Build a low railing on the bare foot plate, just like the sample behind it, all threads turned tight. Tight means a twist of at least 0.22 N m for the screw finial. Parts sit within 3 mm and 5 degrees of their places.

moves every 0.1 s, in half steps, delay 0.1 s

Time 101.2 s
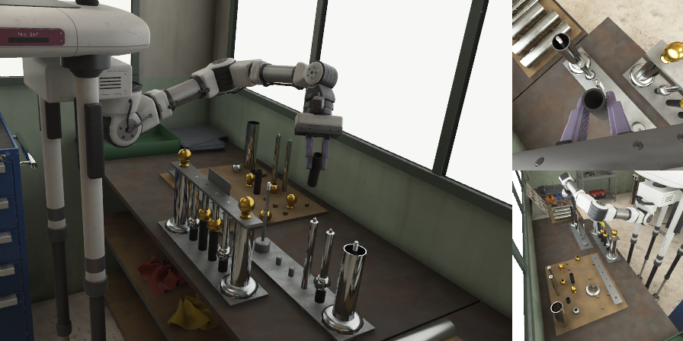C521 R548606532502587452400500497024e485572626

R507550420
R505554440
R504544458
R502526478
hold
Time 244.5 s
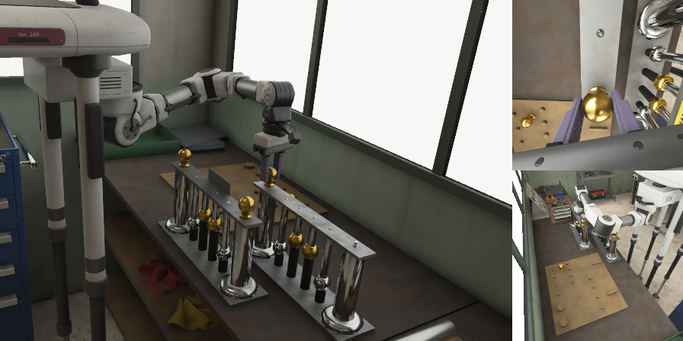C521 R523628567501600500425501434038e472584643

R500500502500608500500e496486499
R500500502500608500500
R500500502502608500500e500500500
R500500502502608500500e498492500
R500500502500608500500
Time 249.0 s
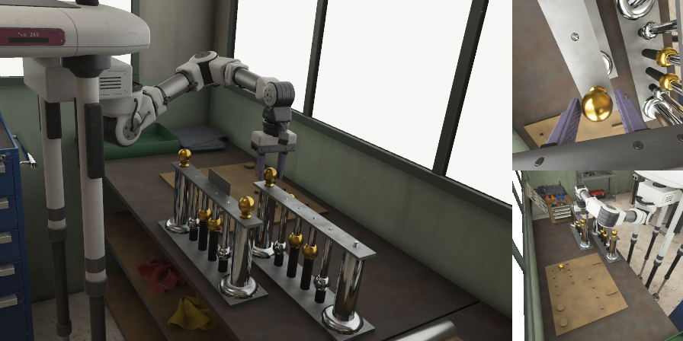C521 R523628567501600500414501448047e469571641

R500500500500394500500e500500500
R500500500500394500500e502506502
R500500500500392500500
R500500500500392500500e500498500
R500500500500392500500e502506500
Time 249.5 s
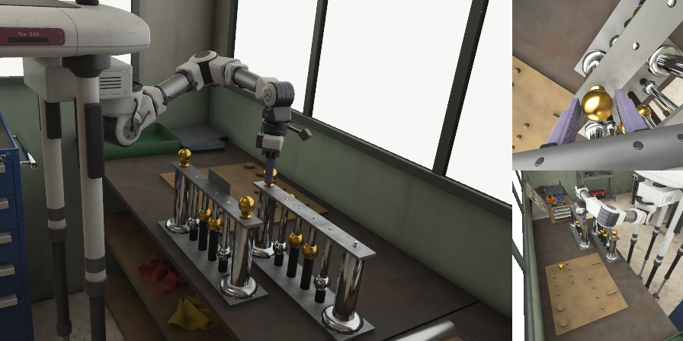C521 R523628567501600500495500400047e469570641

R500500498500394500500e500500500
R500500500500394500500e502506500
R500500500500392500500e500498500
R500502500500392500500e498496500
R500500500500416500500e502508502
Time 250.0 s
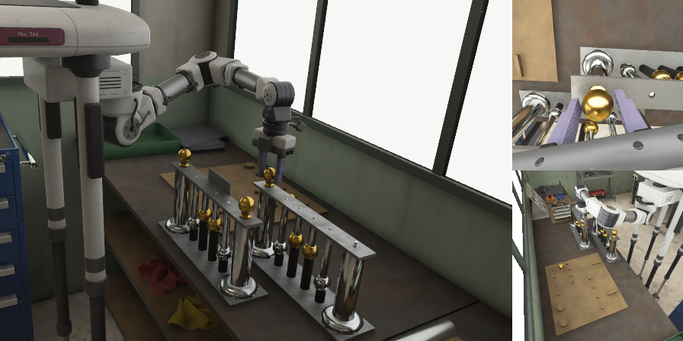C521 R523628567501600500580499441047e469571641

R500500500500458500500
hold
hold
hold
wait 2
R500502500
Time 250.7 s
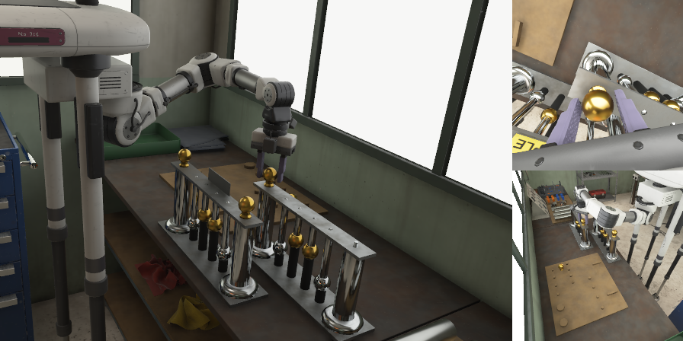C521 R523628567501600500594499465047e469572641

hold
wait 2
R500500502500500500460
R500500502500500500460
R500500500500500500460
hold
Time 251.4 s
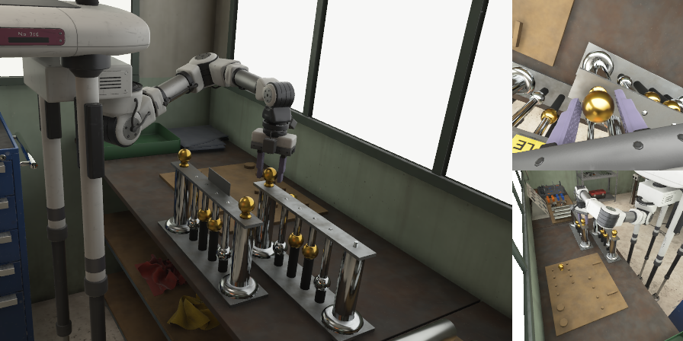C521 R523628567501600500594499465047e469572641

hold
R500500500500500500463
hold
hold
R500500500502522500500
R500500500500564500500e508524503
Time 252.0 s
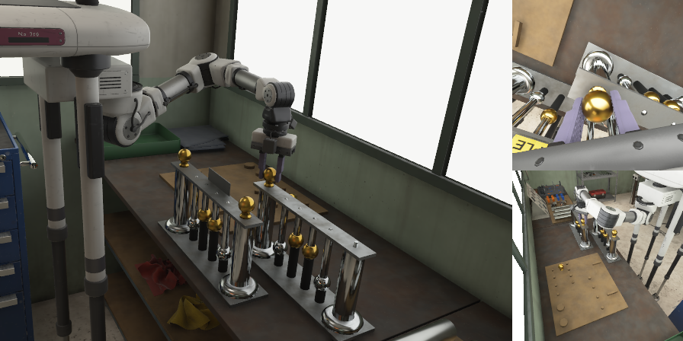C521 R523628567501600500594499465036e469572641

R500500500500596500500
R500500500500606500500
R500500500500608500500
R500500500500608500500e512536502
R500500500500608500500
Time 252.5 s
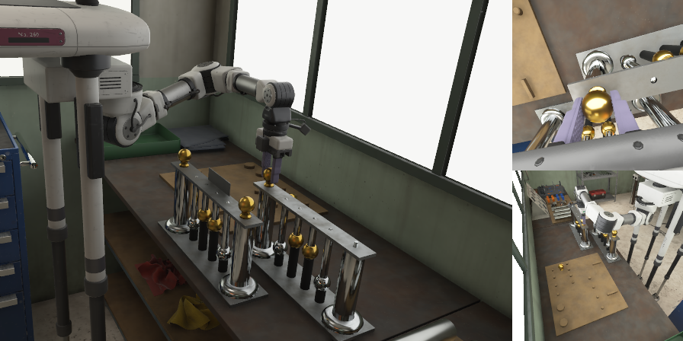C521 R523628567501600500541500409036e471579642

R500500500500608500500
R500500500500608500500e500502500
R500500500500606500500e498494500
R500500500500606500500
R500500500500608500500e502504498
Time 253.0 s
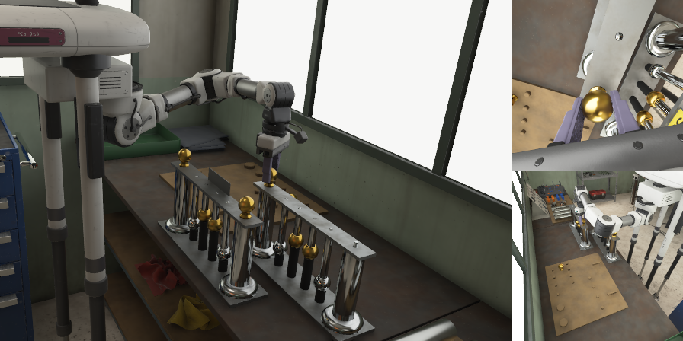C521 R523628567501600500447500415036e472583642

R500500500500608500500e498492500
R500500500500608500500
R500500500502608500500
R500500500500608500500e496490501
R500500500500608500500
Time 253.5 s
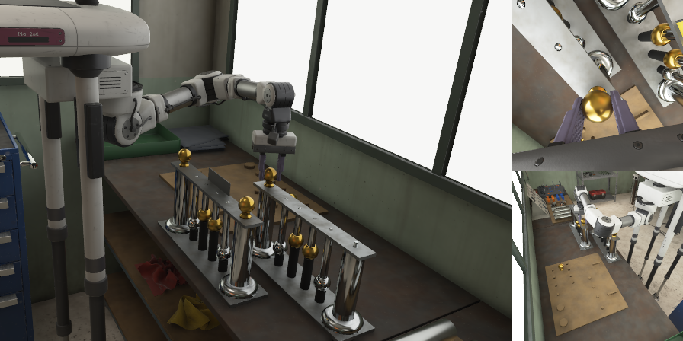C521 R523628567501600500400501497036e473585642

R500500500500606500500
R500500500500608500500e502508500
R500500500500608500500e496486499
R500500500500608500500
R500498500502606500500
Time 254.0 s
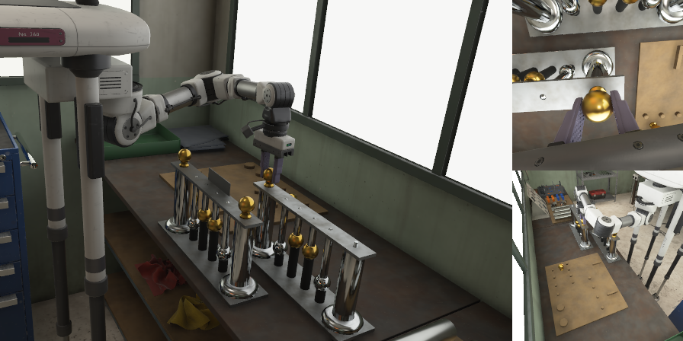C521 R523629567501600500442501582036e473584643

R500500500500608500500e498492500
R500500500500608500500
R500498500502608500500
R500498500500608500500
R500498500500584500500
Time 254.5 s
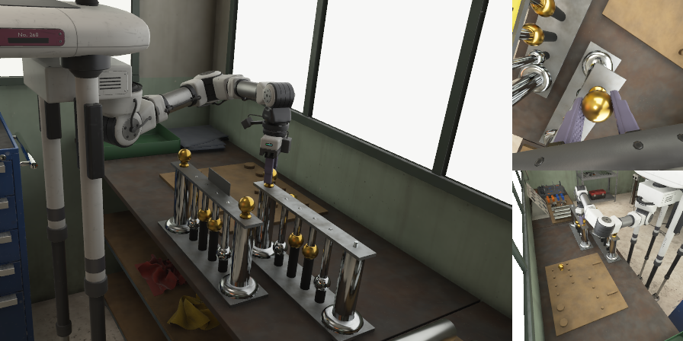C521 R523629567501600500536500593036e473586642

R500498500500542500500
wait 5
R500496500
hold
hold
R500496500500500500511
hold
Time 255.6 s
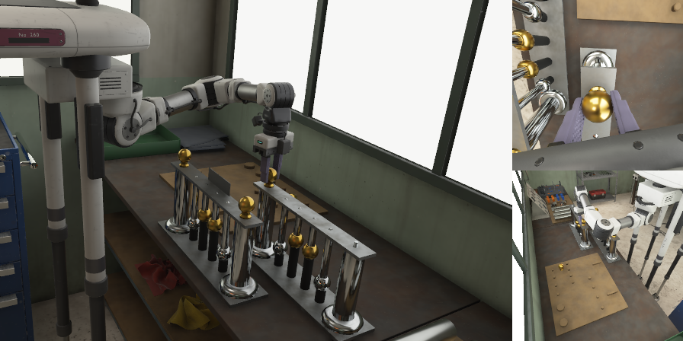C521 R523629567501600500568500573036e474588642

hold
hold
hold
hold
R500502500500476500500
R498502500500434500500
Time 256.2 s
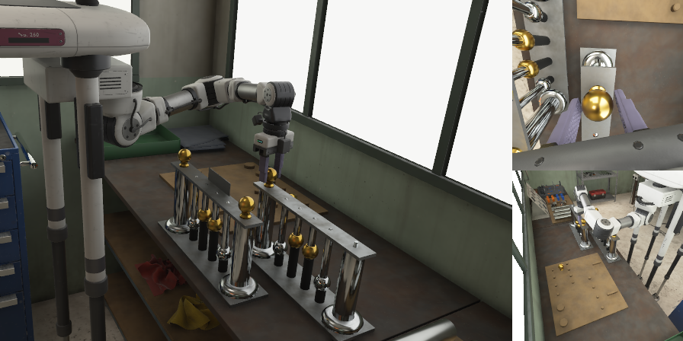C521 R523628567501600500568500573047e474588642

R498500500500404500500
R500500500500394500500
R500500500500394500500
R500500500500394500500
R500500500500392500500
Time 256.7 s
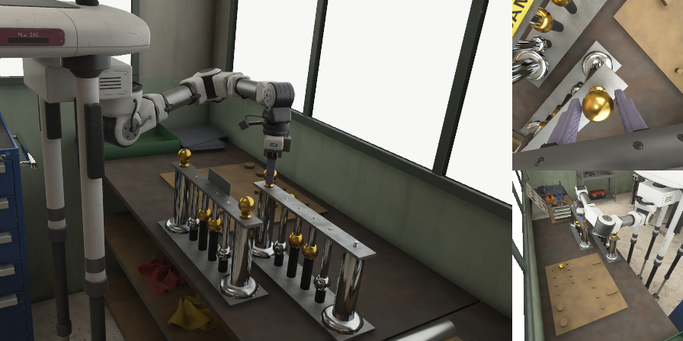C521 R523628567501600500495500600047e472582642

R500500500500392500500
R500500500500392500500
R500500500500392500500
R500500500500392500500
R500500500500394500500e494484499
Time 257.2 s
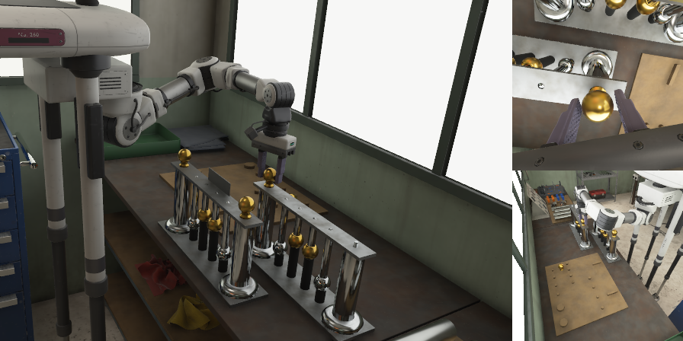C521 R523628567501600500414500551047e470574641

R500500502500394498500e498496500
R500500500500392498500
R500500500500392500500e502504500
R500500500500394500500
R500500500500394500500e500500500
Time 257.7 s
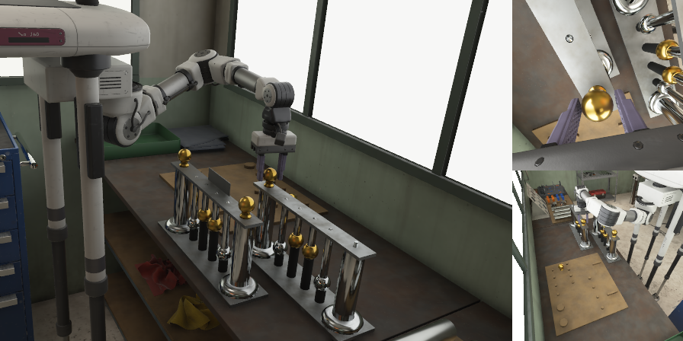C521 R523628567501600501410501457047e469571641

R500500500500392498500e500504502
R500500498500392498500
R500500500500392500500e502506500
R500500500500392500500e502504500
R500500500500394500500e500502502
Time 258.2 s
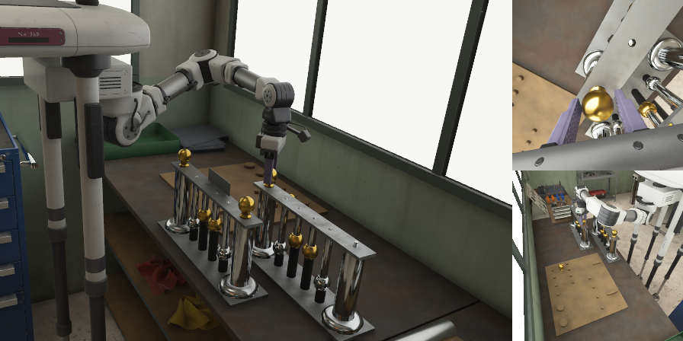C521 R523628567501600501486501401047e469570641

R500500500500394500500e500502502
R500500500500392500500e498496500
R502500500500392500500e502506502
R500500500500392498500e500500500
R500500500500394498500e498498500
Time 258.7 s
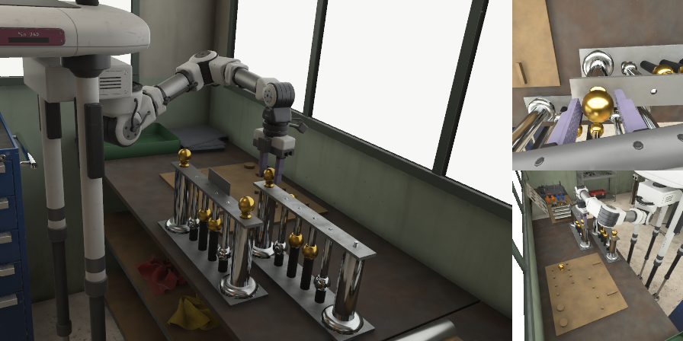C521 R523628567501600500574500433047e469571641

R500500500500394500500e500502500
R500500500500416500500
R500500500500458500500
R500500500500488500500
hold
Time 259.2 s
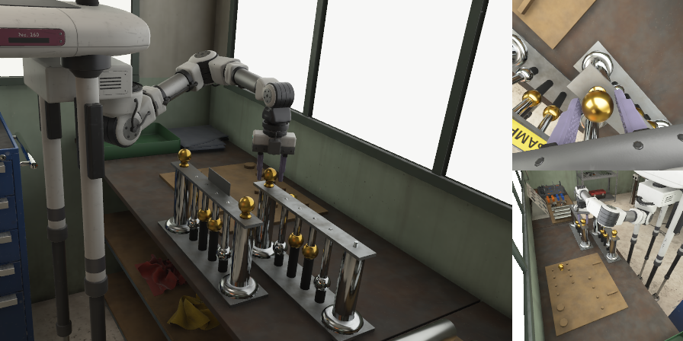C521 R523628567501600500600499503047e468570641

hold
R500500500500502500460
R500500500500500500460
R500500500500500500460
hold
hold
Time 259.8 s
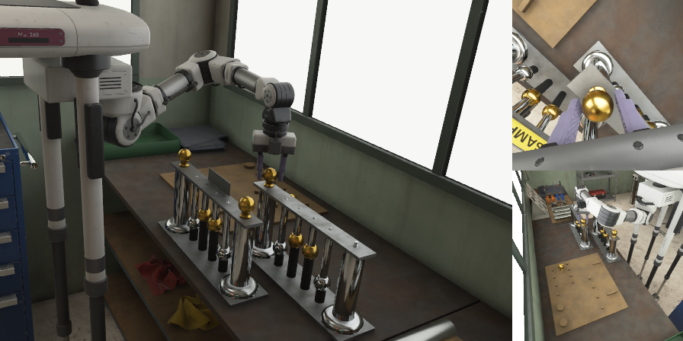C521 R523628567501600500600499504047e468570641

hold
R500500500500500500461
hold
R500500500500524500500
R500500500500566500500e509528506
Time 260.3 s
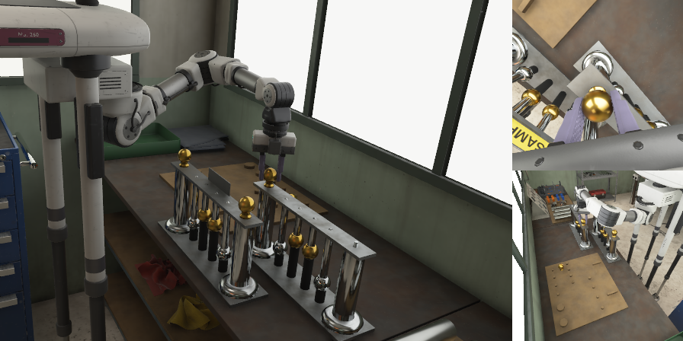C521 R523628567501600500600499502036e468570641

R500500500500596500500
R500500500500606500500
R500500500500606500500
R500500500500606500500
R500500500502608500500e512534500
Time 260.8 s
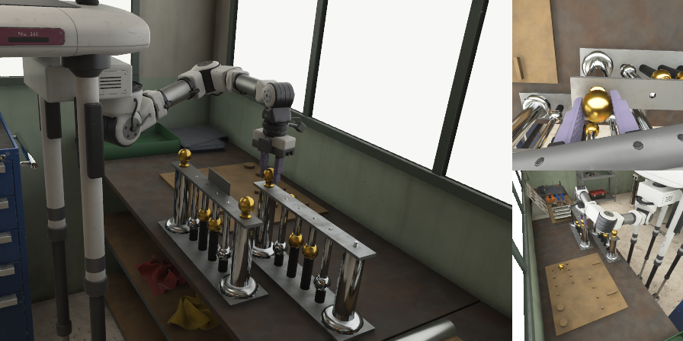C521 R523629567501600500566499425036e471578642

R500500500502608500500
R500500500502608500500
R500500500502608500500e504508499
R500500500502608500500e500492498
R500500500502606500500
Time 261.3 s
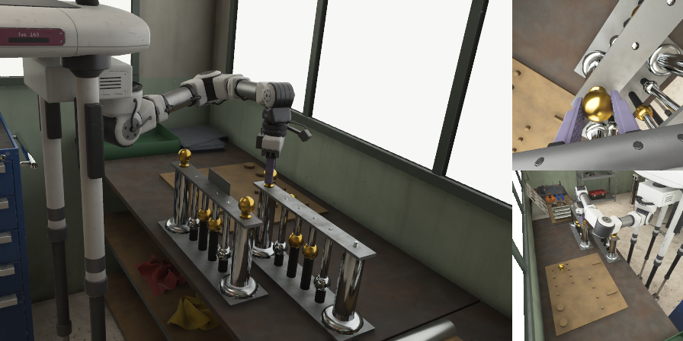C521 R523629567501600500474500404036e473585643

R500500500502606500500
R500500500502608500500e498490500
R500500500500608500500
R500500500500608500500
R500500500500608500500e498494500
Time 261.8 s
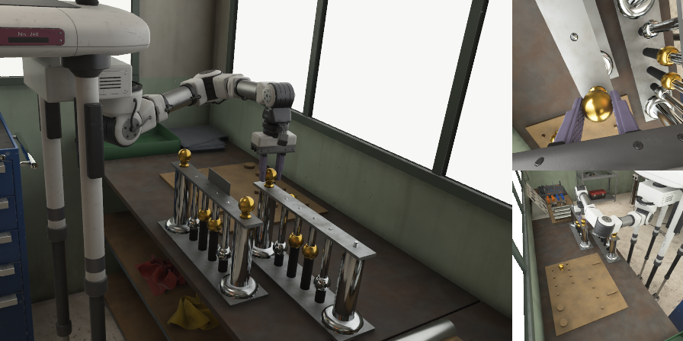C521 R523629567501600500405501468036e473584642

R500500500500608500500e496484499
R500500500500608500500
R500500500500608500500e502508500
R500500500500606500500e498492500
R500500500500606500500
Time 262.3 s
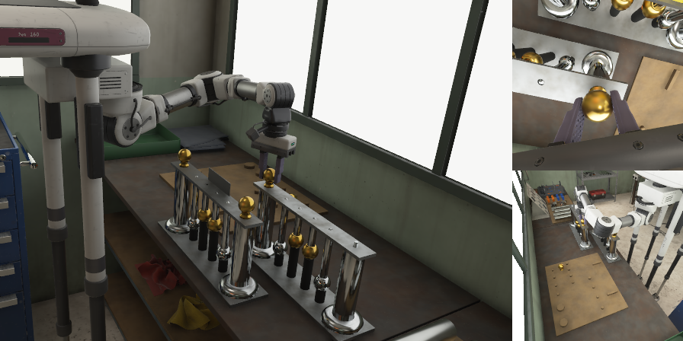C521 R523629567501600500421501561036e473585643

R500500500500608500500e504512499
R500500500500608500500e498490498
R500500500500608500500
R500500500500608500500
R500500500500608500500
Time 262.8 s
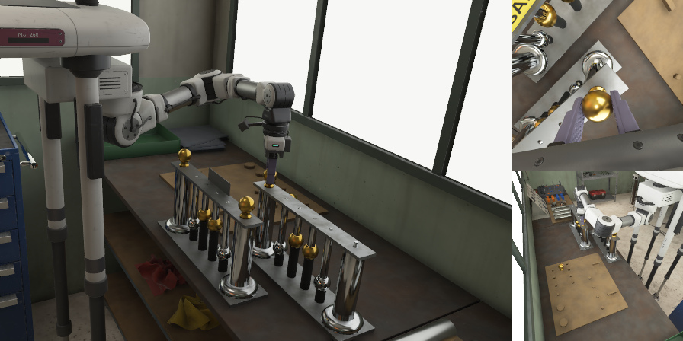C521 R523629567501600500507500600036e473584643

R500498500502606500500
R500498500502584500500
R500498500500542500500
R500498500500512500500
hold
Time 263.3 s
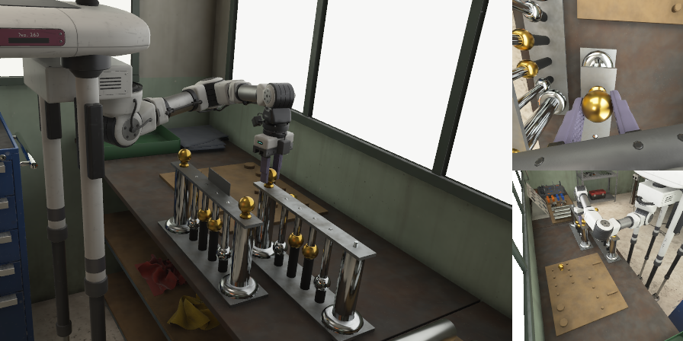C521 R523629567501600500568499574036e474590642

hold
R500498500500500500511
hold
hold
hold
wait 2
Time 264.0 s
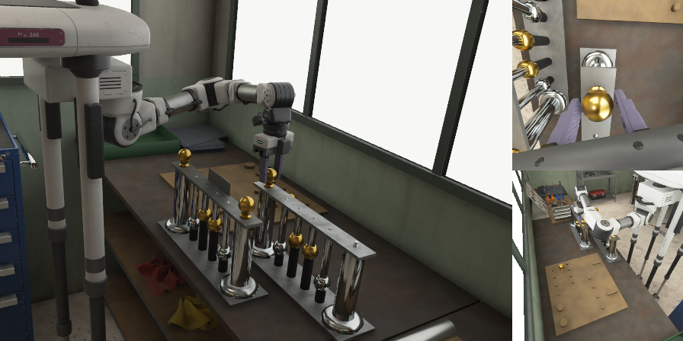C521 R523629567501600500568499573047e474590642

R500502500500476500500
R500500500500434500500
R500500500500404500500
R500500500500394500500
R500500500500394500500
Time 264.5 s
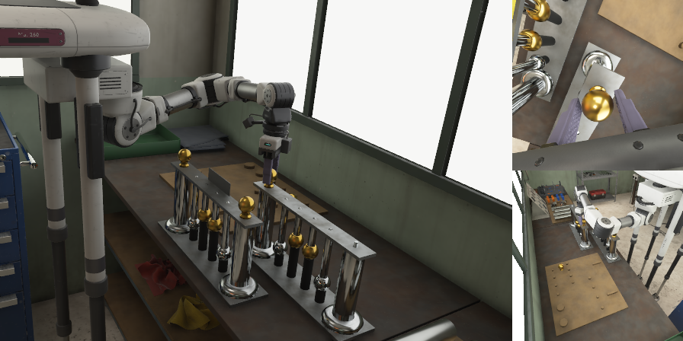C521 R523629567501600500524500597047e474587642

R500500500500392500500
R500500500500392500500
R500500500500392500500
R500500500500394500500
R500500500500394498500
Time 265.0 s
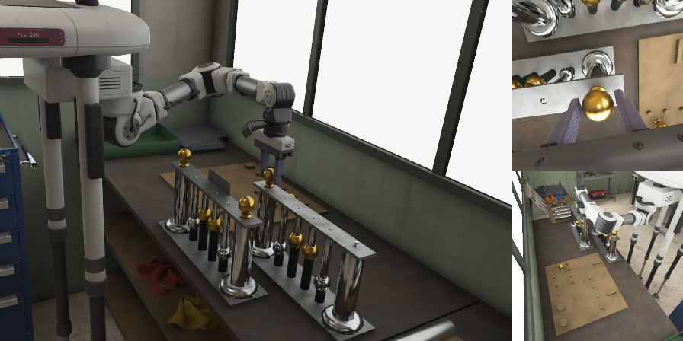C521 R523629567501600500433500574047e471579642

R500500500500392500500
R500500500500392500500
R500500500500392500500e496488499
R500500502500394500500e498498502
R500500500500394498500e496490499
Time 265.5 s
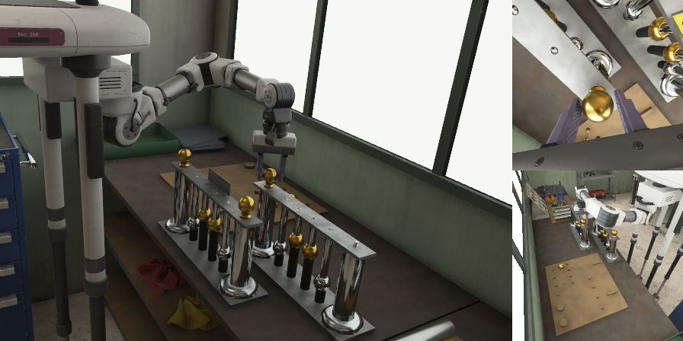C521 R523629567501600500401501485047e469571641

R500500500500392498500e500504502
R498500500500392500500
R500500500500392500500e498496500
R500500500500392500500e500502502
R500500500500394500500e500500500
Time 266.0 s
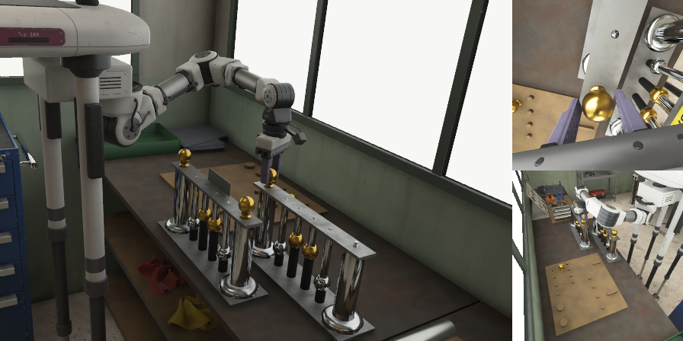C521 R523629567501600500458501409047e469570641

R500500500500394498500e502508502
R500500500500392498500
R500500500500392500500e498496500
R500500500500392500500e502504500
R500500498500416500500
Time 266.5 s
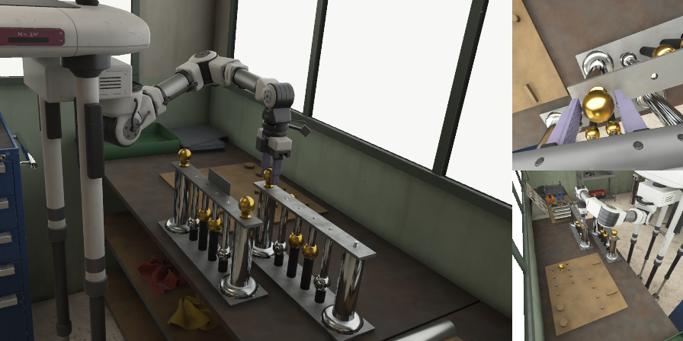C521 R523629567501600500552500414047e469570641

R500500500500458500500
hold
hold
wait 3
R500502500
hold
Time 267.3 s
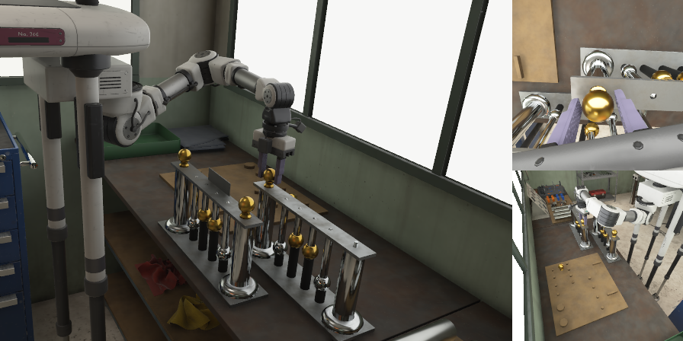C521 R523629567501600500574499432047e469570641

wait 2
R500500500500500500460
R500500500500500500460
R500500500500500500460
hold
R500500500500500500463
hold
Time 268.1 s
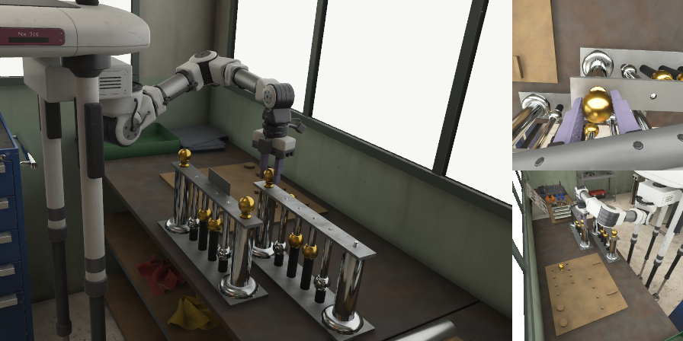C521 R523629567501600500573499432036e469570641

R500500500500524500500
R500500500500568500500
R500500500500602500500e511538506
R500500500500612500500
R500500500500612500500
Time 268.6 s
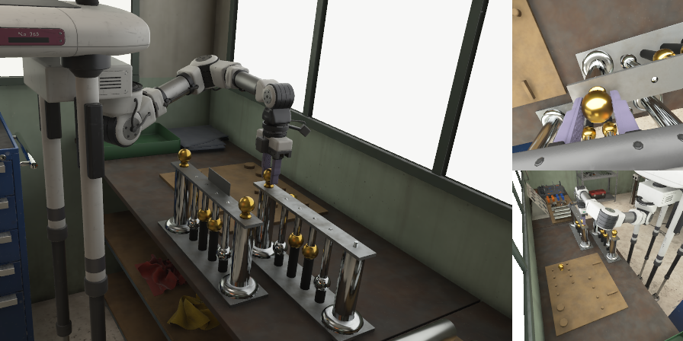C521 R523629567501600500539500408036e470575642

R500500500500612500500
R500500500500614500500
R500498500500614500500
R500498500500614500500
R500498500500612500500e505506497
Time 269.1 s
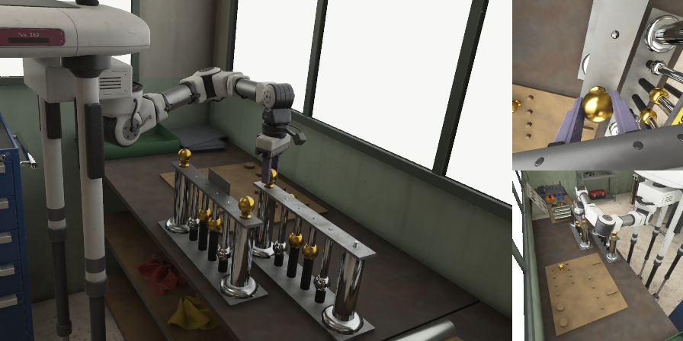C521 R523629567501600500441501419036e472583643

R500498500500612500500e500496498
R500498500500614500500
R500498500500614500500e505506497
R500498500502612500500e500490498
R500498500502612500500
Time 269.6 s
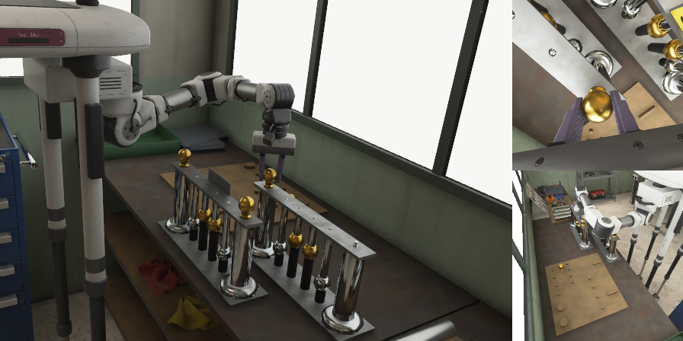C521 R523629567501600500400501509036e473586643

R500498500500614500500e505508497
R500498500500614500500e496490501
R500498500500614500500
R500498500502602500500
R500498500502584500500e504508499
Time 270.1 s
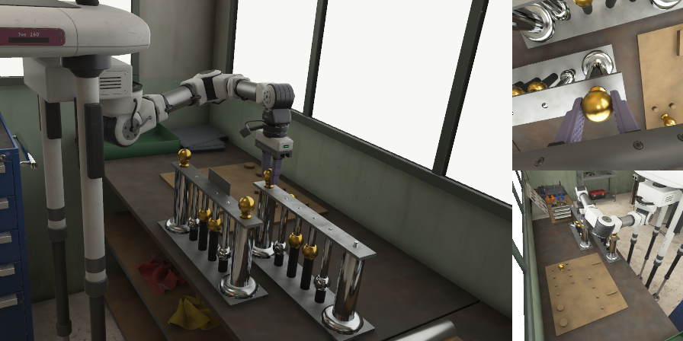C521 R523629567501600500448501585036e473585643

R500498500502564500500e496478499
R500498500502550500500e494474499
R500498500502534500500
R500498500500520500500
hold
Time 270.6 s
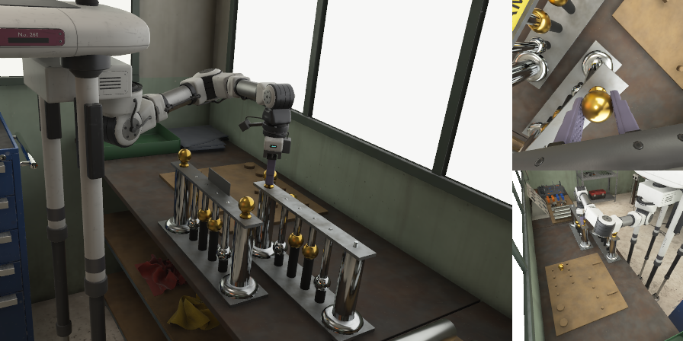C521 R523629567501600500509500600036e472583642

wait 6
R498496500500504500520
hold
hold
hold
hold
hold
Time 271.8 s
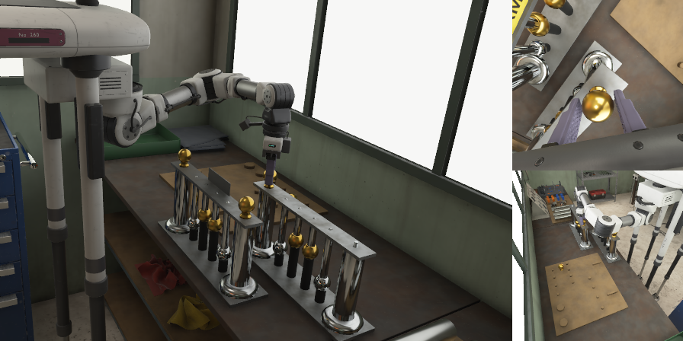C521 R523629567501600500512500599053e472584643

R502502500
hold
R500484500
R500454500
R503430507500490500500
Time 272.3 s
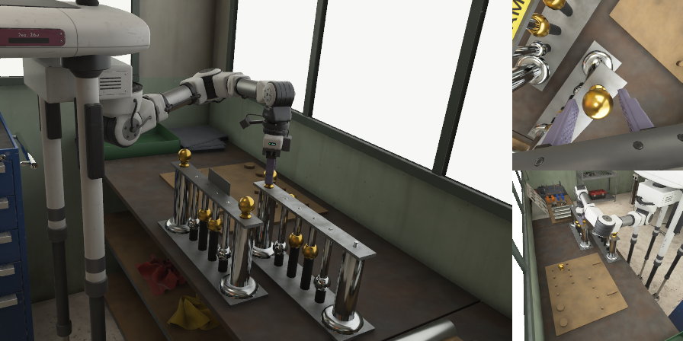C521 R523626567501600500513500599056e472583642

R507420520500470500500
R512430543500454500500
R523452565500446500500
R526486578500442500500
R528520578500442500500
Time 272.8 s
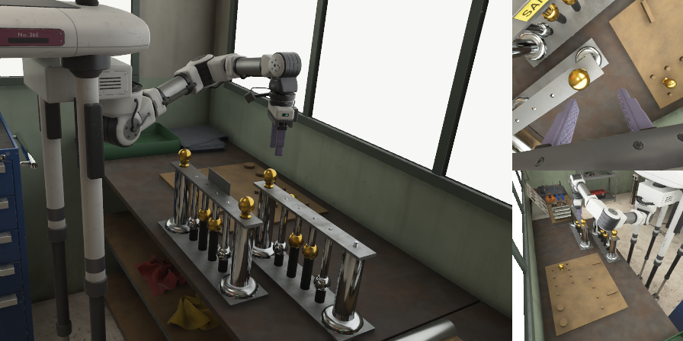C521 R526610577501600500479500598056e467574643

R527546574500442500500
R524558569502442500500
R524562567502442500500
R522562567500442500500
R522562567500442500500
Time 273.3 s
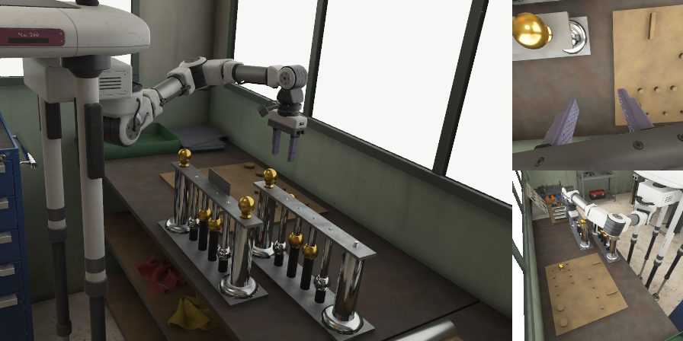C521 R533623597500600501431500573056e460577649

R524562567500442498500
R524562567500442498500
R522562567500442500500
R522562567500442500500
R524562567500442500500
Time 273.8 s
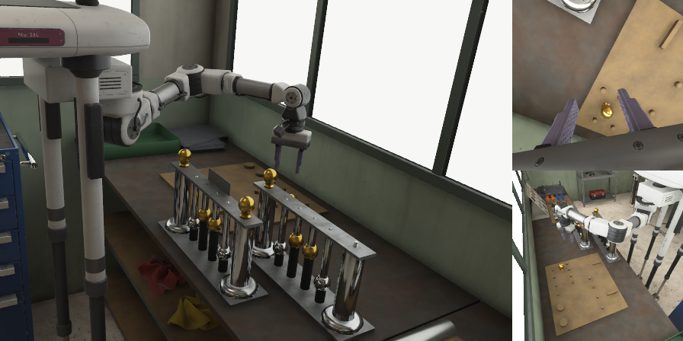C521 R539640615500600500404500527056e456583653

R524560567500442498500
R524560567502442498500
R522562567502444500500
R523562565500444500500
R521558561500446498500
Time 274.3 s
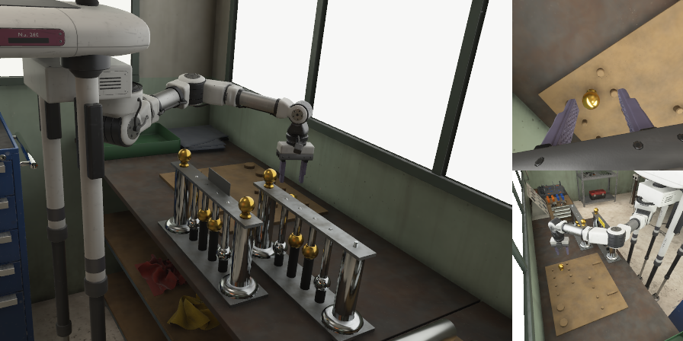C521 R546656633500600501403500474056e457591654

R519548554500454498500
R514534537500470500500
R507514518500486500500
hold
hold
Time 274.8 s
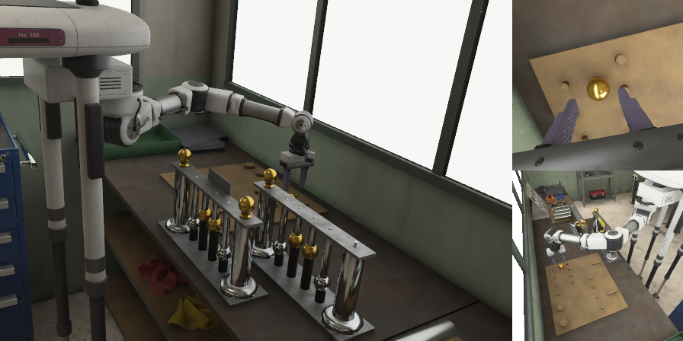C521 R549665643500600500415500447056e459597653

hold
R498532498
R498562498
R498566498
R500546500
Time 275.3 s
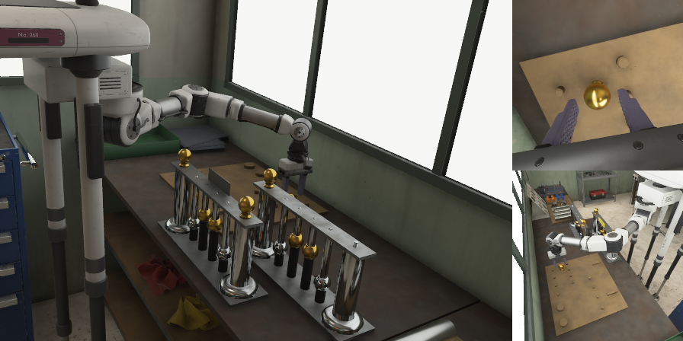C521 R549673643500600500415500447056e459600653

R500524500
hold
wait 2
R500500500502500500460
R500500500502500500460
R500500500500500500460
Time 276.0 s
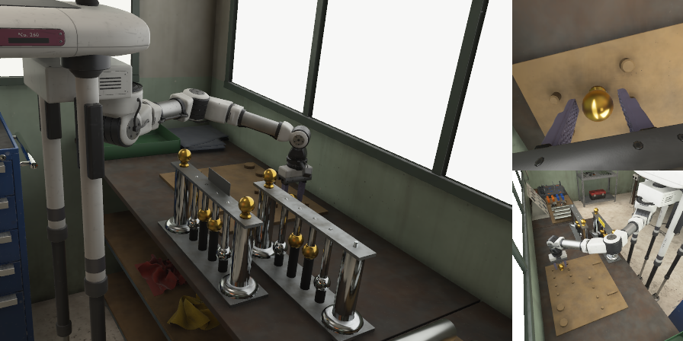C521 R549678643500600501415501447056e460603653

R498500500500500500460
R500500500500500500463
R500500500
R500488500
R500466500
